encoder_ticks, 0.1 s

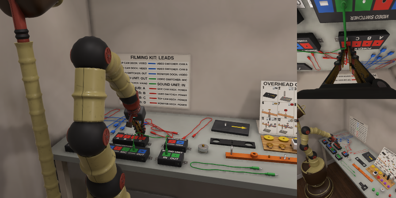R joints -13 -21 31 121 -7 20 11, 503 94 901, 50 7 -86, -13 99 0, 11. Torso joints 20. Base. Camera -564 -446 1489, 86 40 -33, 41 -91 -4
1905,1804,2397,3420,1965,2273,2177,11,20,0,0,2048

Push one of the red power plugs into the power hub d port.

1905,1806,2404,3422,1961,2261,2181,1,20,0,0,2048
